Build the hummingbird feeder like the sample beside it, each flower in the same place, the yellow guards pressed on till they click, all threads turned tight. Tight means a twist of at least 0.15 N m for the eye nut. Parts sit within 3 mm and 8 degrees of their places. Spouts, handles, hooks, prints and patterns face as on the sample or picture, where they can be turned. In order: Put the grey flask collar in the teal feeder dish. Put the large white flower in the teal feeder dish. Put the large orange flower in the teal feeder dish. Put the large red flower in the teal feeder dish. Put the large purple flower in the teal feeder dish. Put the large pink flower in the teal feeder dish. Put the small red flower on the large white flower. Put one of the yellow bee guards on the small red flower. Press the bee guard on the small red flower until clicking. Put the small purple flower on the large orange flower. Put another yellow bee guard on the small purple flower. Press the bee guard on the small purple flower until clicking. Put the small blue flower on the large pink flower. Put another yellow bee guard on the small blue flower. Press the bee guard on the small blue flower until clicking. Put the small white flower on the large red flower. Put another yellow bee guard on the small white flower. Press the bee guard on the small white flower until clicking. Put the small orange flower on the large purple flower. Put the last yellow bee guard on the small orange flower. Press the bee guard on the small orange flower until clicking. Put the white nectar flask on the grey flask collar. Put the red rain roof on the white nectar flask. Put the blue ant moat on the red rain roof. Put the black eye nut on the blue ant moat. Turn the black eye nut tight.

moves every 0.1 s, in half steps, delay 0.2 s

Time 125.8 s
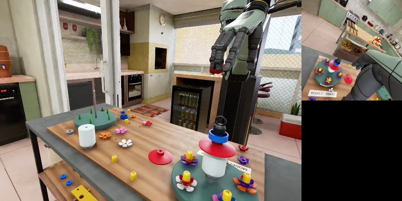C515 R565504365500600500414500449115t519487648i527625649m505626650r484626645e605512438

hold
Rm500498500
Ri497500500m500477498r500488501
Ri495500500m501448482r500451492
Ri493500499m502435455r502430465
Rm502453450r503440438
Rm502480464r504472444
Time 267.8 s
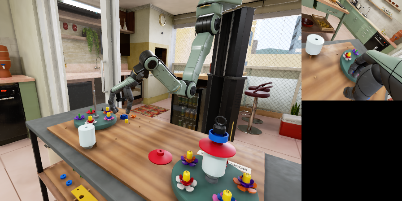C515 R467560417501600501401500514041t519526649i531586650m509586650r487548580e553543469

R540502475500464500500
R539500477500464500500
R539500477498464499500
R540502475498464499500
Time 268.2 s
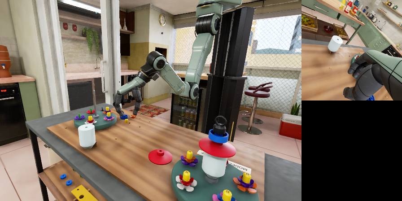C515 R477560411499600502402500482041t519526649i531586650m509586650r487548580e558546473

R540502475500464500500
R540502475501464498500
R539500477501464498500
R539500477500464500500
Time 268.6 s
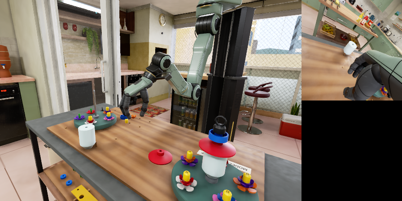C515 R485560406499600502409500458041t519526649i531586650m509586650r487548580e562547476

R540502478500464500500
R540502478498464499500
R540502475498464499500
R540500475500464500500
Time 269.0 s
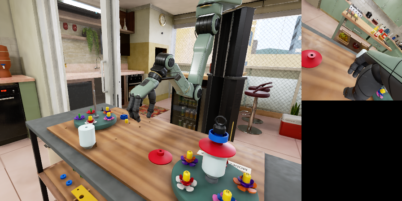C515 R494560401498600502424500434041t519526649i531586650m509586650r487548580e564548478

R540500475500462500500
R539502477501462498500
R539502477501464498500
R537500476498464499500
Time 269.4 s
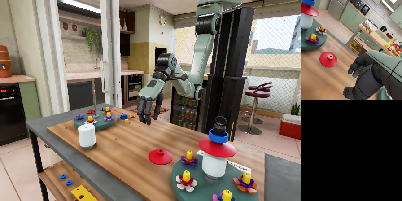C515 R503560395497600502446500416041t519526649i531586650m509586650r487548580e564548477

R539500477498464499500
R539500477500464500500
R540502475500464500500
R540502475500464500500
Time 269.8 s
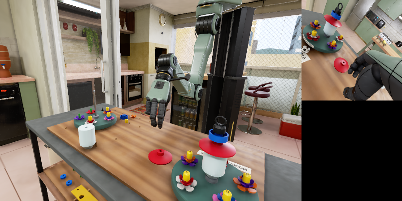C515 R512561389496600501475500403041t519526649i531586650m509586650r487548580e564548476

R539502477500464500500
R539500477498464499500
R539500477499464497500
R539502477501464498500
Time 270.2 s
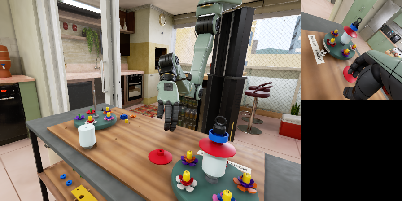C515 R521561384496600500503500400041t519526649i531586650m509586650r487548580e563547473

R539500477500464500500
R540500475500464500500
R540500475500464500500
R539500477498464499500
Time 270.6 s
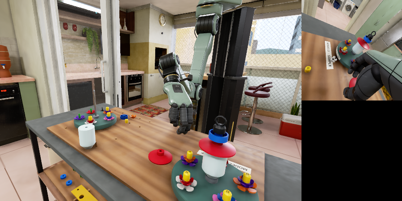C515 R529561379496600499528500404041t519526649i531586650m509586650r487548580e561545468

R539502477498464499500
R539502477500464500500
R540500475500464500500
R539500477500464500500
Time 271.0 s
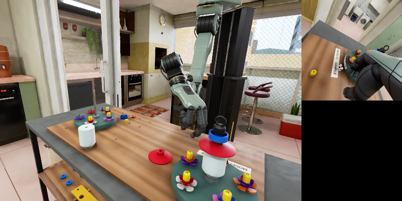C515 R538561374496600498554500416041t519526649i531586650m509586650r487548580e560543462

R539500477498464499500
R539500477498464499500
R539502477500466500500
R533500479500472500500
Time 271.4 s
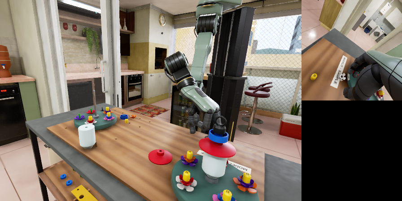C515 R546562369497600496575500434041t519526649i531586650m509586650r487548580e559539455

R526500484500482500500
R513500493500492500500
hold
R497498501499500497500
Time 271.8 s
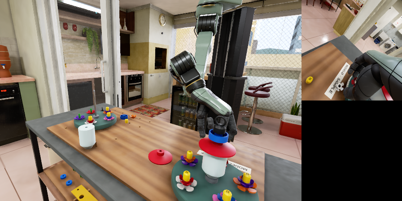C515 R553562364497600496586501449041t519526649i531586650m509586650r487548580e560537450

hold
hold
R502498501
R502486501e502486501
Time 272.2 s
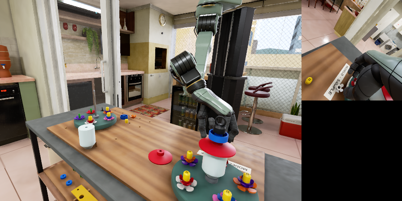C515 R553562364498600495586499449041t519526649i531586650m509586650r487548580e559537450

R499470502e502468501
R500456500e500458500
R500448500e499456497
R500450500e499456497
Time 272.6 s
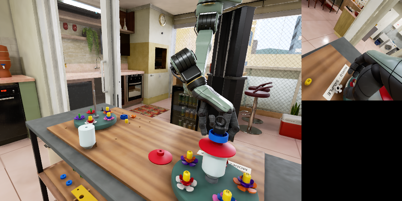C515 R553557365498600495586500449041t519526649i531586650m509586650r487548580e559531450

R500456500e500458500
R500458500e500460500
R500460500e500460500
R500460500e500460500
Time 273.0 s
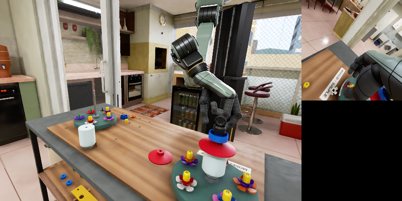C515 R553546365498600495586500449041t519526649i531586650m509586650r487548580e559522450

R500462500e500460500
R500470500e501462503
R500484500e503474504
hold
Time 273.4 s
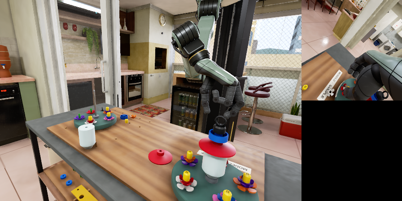C515 R553537364498600495586500449041t519526649i531586650m509586650r487548580e559513450

hold
hold
hold
R499502502
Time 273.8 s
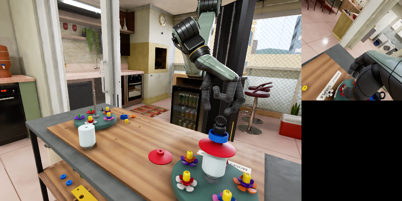C515 R553537364498600495586500449041t519526649i531586650m509586650r487548580e559512450

R499520502
R500542500
R500564500
R499580502499500502500
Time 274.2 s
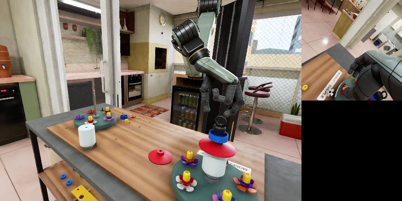C515 R553543364498600496586500449041t519526649i531586650m509586650r487548580e560512451

R499586502
R501584503
R502574501
R500564500
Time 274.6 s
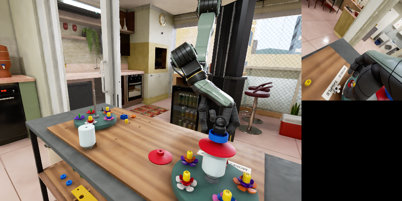C515 R553560365497600496586500449041t519526649i531586650m509586650r487548580e562515455

R499550502
R499536502
R500518500
hold
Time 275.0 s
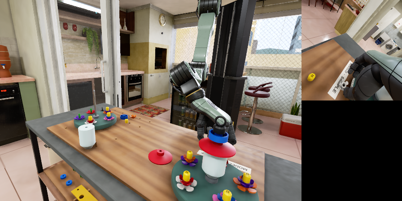C515 R553571365497600495586500449041t519526649i531586650m509586650r487548580e562515456

hold
hold
hold
R497510501
R497522501502502501500
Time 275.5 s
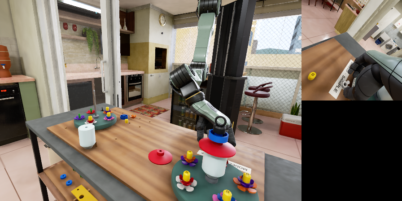C515 R553572365497600495586500449041t519526649i531586650m509586650r487548580e562516456

R497530501
R498530499t501503500i500497500m500498500
R500518500t501506500i500494500m500494500
R500506500i500494500
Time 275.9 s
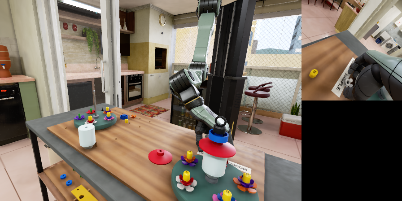C515 R552578365497600496586501448040t519527649i531586650m508586650r487548580e562515456

Rt500505500i500494500m500494500
Rt500499500i500497500m500498500
Rt500504499i500498499m500498499r500500499
Rt501508498i499497499m500497499r500500497
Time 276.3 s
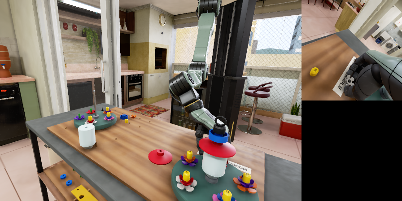C515 R552579365497600496586501448031t520530649i531580651m509580650r487548580e562515456

Rt501512497i499496498m499496498r500500496
hold
R501496503i499494499m500495498r500500496
R498476504500504500500
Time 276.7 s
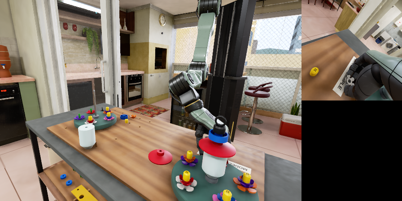C515 R552579365497600496586501448029t520532648i531580650m508580650r487548576e562515456

R494456508500510500500r500500497
R477450524500520500500r500501497
R460458543501530498500
R449472557501536498500r500501497
